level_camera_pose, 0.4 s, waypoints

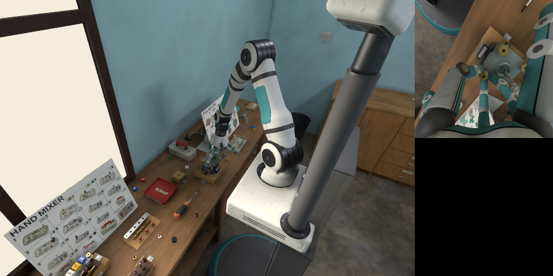R 70 837 934, -7 99 -12, -66 4 75, 18, tips 0 -16 147, 113 -37 129, 10 14 147, -10 14 147, -112 -36 129. Base. Camera 958, 1 60 80, 100 -2 0
R517709484493599488434504575018t500500500i500500500m500500500r500500500l500500500 B500500500

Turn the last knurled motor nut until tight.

R518709483487599495495505600000t500504498i499501501m496495499r503496498
